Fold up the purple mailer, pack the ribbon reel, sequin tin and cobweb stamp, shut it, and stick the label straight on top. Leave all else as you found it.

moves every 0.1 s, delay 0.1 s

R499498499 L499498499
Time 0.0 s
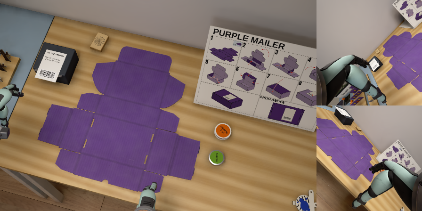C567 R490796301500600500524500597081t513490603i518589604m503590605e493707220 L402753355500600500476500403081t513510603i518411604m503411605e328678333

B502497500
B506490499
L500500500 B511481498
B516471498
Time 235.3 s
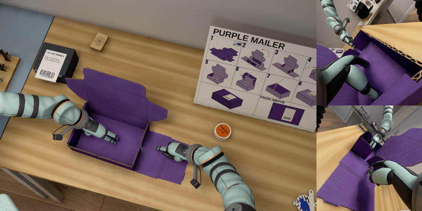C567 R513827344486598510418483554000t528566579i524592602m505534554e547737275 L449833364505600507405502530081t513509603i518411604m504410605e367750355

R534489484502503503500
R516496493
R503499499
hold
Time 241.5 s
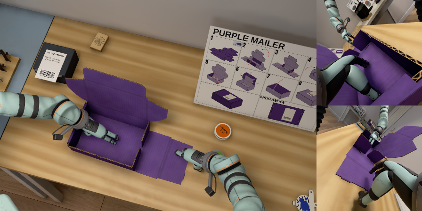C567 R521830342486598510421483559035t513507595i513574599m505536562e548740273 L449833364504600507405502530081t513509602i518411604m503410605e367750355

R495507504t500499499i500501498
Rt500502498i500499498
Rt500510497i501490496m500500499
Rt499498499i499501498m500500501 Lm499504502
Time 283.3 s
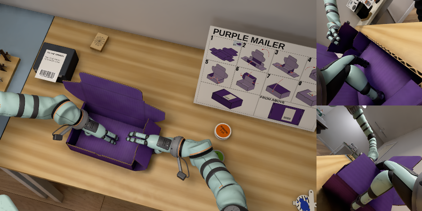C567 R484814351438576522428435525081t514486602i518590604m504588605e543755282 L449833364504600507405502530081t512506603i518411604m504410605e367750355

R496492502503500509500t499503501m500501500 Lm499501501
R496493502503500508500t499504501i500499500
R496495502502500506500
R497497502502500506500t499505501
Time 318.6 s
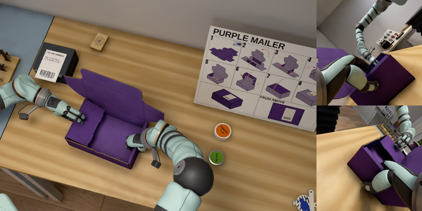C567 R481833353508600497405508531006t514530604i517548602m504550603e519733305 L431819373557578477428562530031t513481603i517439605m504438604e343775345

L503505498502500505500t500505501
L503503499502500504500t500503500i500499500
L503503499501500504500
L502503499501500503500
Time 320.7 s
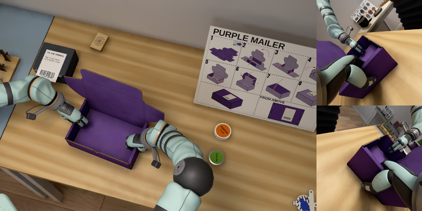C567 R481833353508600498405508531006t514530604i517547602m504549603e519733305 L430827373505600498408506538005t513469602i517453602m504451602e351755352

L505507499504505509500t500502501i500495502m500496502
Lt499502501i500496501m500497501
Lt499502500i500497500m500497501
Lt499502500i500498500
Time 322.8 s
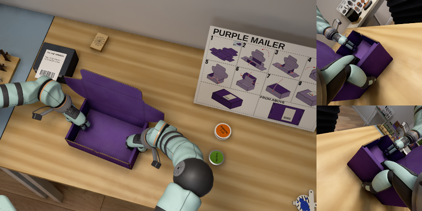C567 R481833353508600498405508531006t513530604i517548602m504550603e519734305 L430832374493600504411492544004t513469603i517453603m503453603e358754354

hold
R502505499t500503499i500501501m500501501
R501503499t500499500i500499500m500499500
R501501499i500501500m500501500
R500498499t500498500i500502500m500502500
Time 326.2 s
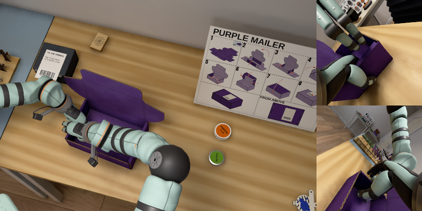C567 R434812358488598515412482543050t513508604i517571605m504570605e505726310 L431832374493600504411492544004t513469603i517453603m503453603e357754354

hold
R501499500
hold
hold
R500504500
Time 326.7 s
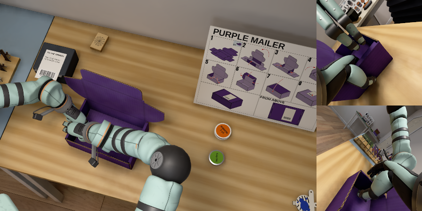C567 R434812358488598515412482543050t513508604i517571605m504570605e506726310 L431832374493600504411492544004t513469603i517453603m503453603e357754354

R499508500
R499508501
R501506500
R502504499
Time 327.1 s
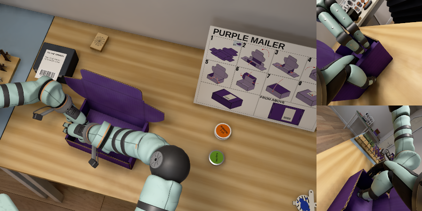C567 R434815358488598515412482543050t513508604i517571605m504570605e505729311 L431832374493600504411492544004t513469603i517453603m503453603e357754354

R502505500
R501507500i501498501
R501508500
R501510500
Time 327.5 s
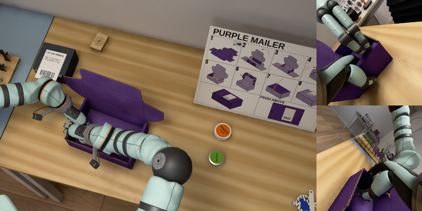C567 R434816358486598516412481543052t513508604i517574605m504570605e507731311 L431832374493600504411491544004t513469603i517453603m503453603e358754354

R501511500i501495501
R501513500499500498500i501492501
R501514500i501490501
Ri501489501
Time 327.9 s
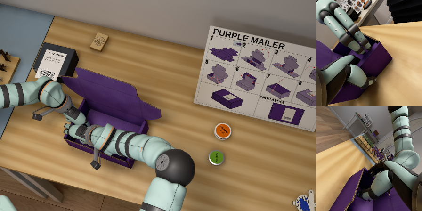C567 R434816358485597517412479543053t513508604i517577605m504570605e508733310 L430832374493600504411492544004t513469603i517453603m503453603e358754354

Ri501487501
R500513501i501485501
Ri501484501
R501511501t500496500i501486501m500504500 Lt502484494i500508497m501503499
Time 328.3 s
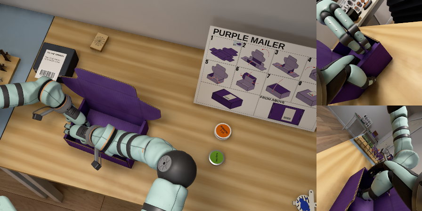C567 R434817358484597518412478543053t513508604i517577605m504570605e509734310 L430832374493600504411492544004t513469603i517453603m503453603e358754354

R504500501t500492500i501491502m500508500 L500505500500499501500t501495498i500503499m500501500
R509488501i501492502 L500504500t500501500i500499500m500499500
R520480496499500496500 L499502500500499502500t500501500i500499500
R531474487i500505499 L498498499501498502500t499502500i500498500m500498500
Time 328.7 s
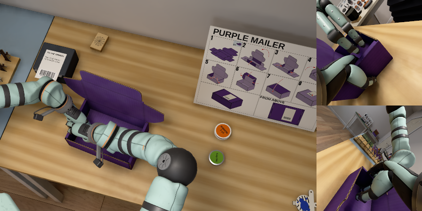C567 R438813359486598516412480543060t513501604i519570607m504577605e509730309 L431833374492600504410491543007t513471603i517452603m503452603e358754354

R539476481499502499500i499508499 L499496497t500502500i500497500m500497500
R541478478498505499500i499508498 L500495497501499501500t500507500i500493501m500493501
R542480478497508500500i499505499 L500496498501498501500t500514500i500485501m500487501
R542482478495511500500 L499497499500498501500t500517501i501481502m500482502
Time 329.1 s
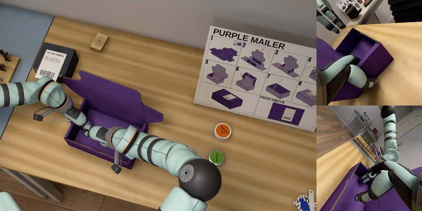C567 R457802350488598515415482550065t513500604i518577605m504578605e524716295 L430832374490599505409489540021t513478604i517444604m503445604e357752354

R542483478495512500500 L499496499500499501500t500519501i501479501m500481501
R542484479495512501500 L500496499501499501500t500516501i501483501m500483501
R543487480496512501500 L500496499501498501500t500511500i500491500m500489500
R545490481497512500500 L500494499
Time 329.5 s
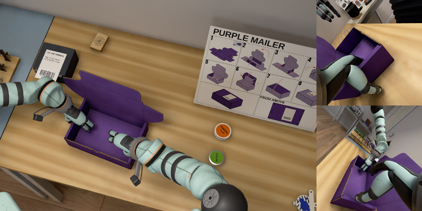C567 R476796341489599512426484566066t513500604i518578605m504578605e533708279 L430831374488599505408487538062t513498605i518422606m503424605e357750354

R546493483498513500500 L499481498499499499500
R545496486499512500500 L498469497499500497500
R536498489499510499500 L498471497499500497500
R526498492499507499500 L499478498499500498500
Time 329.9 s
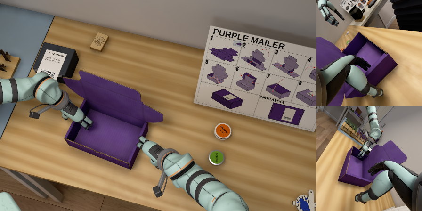C567 R494794335490599512438485577066t513500604i518578605m504578605e539706267 L430822373491599505408490538065t513500604i517422605m503422605e354746354

R521498494499506499500 L499482499499500498500
R521498494500506500500e511510482 L498483499499500498500
R516499495500505500500e512513483 L495481498499498497500
R511498496e506508489 L489478498498494496500
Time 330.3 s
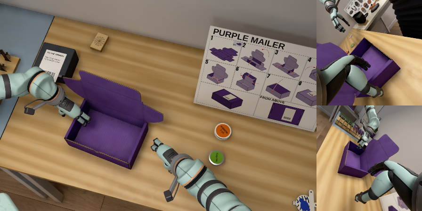C567 R502795333491599512444485582066t513500604i518578605m504578605e542706260 L429814373494600503407493537065t513500604i517422605m503422605e351742353

Re501501498 L481474500499490495500
L473480501499486495500
L470483502499483495500
L469485502499483494500
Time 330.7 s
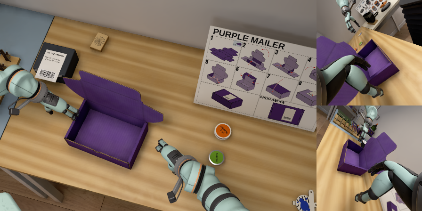C567 R504794333492599512446486583066t513500604i518578605m504578605e543708256 L419803373502600501401502516065t513500604i517422605m503422605e335736346

L470485501499483494500
L471485501499483495500
L471484501499483495500
L470484501499483495500
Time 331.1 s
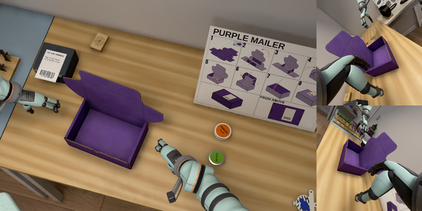C567 R504794333492599512446486583066t513500604i518578605m504578605e543708257 L407798374509600502401509493065t513500604i517422605m503422605e323733338

L477488501499487496500
L489494500
hold
L501499500500500500500
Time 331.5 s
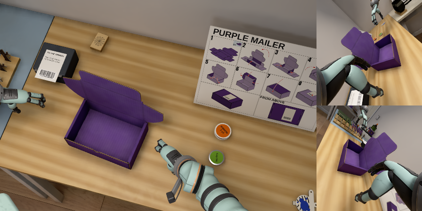C567 R504794333492599512446486583066t513500604i518578605m504578605e543708257 L400794375514599503403514478065t513500604i517422605m503422605e315730330

hold
hold
hold
hold
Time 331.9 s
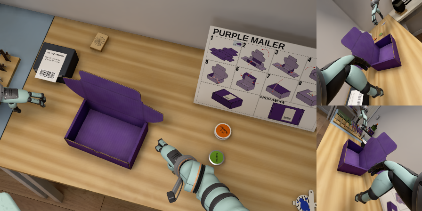C567 R504794333492599512446486583066t513500604i518578605m504578605e543708257 L400794375514599503404514478065t513500604i517422605m503422605e315730330

L499498498
L499498498
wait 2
R500498499
R501498502501500500500
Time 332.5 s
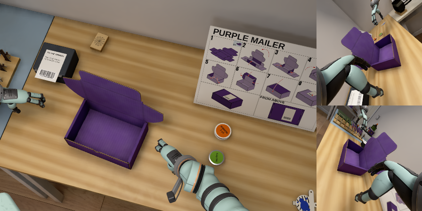C567 R504794333492599512446486583066t513500604i518578605m504578605e543708257 L400794375514599503403514478065t513500604i517422605m503422605e315730330

R503497507502501499500
R506496513504502499500
R509495519506503499500
R513495525508504498500
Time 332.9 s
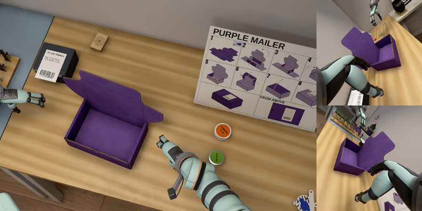C567 R506793336493599515447484583066t513500604i518578605m504578605e543708258 L400794375514599503403514478065t513500604i517422605m503422605e315730330

R517494530510506497500
R522493534510508496500e502511513
R527494537510509495500
R534495539510512493500e503517515
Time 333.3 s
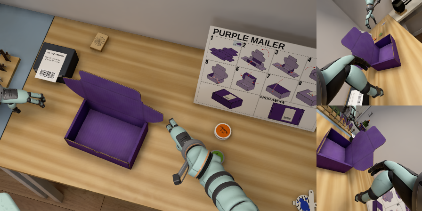C567 R513791350498596528453475585066t513500604i518578605m504578605e544711262 L400794375514599503403514478065t513500604i517422605m503422605e315730330

R537498535508513493500e502518516
R539502530504514492500e503520514
R540506525501515492500e503523515
R539510518498514493500e503524513
